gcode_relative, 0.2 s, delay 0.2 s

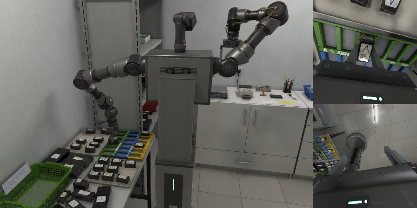R 339 -307 1389, 0 0 -100, 0 -100 0, 110. L 196 475 811, 0 0 -100, 100 -4 0, 37. Base. Camera -1336 -99 1729, 91 15 -37, 16 -99 -1

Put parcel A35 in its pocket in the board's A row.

T2 G91 G1 X-0.5 Y-0.4 Z-5.7 A-0.3 B0.1 C0.0 S34.3
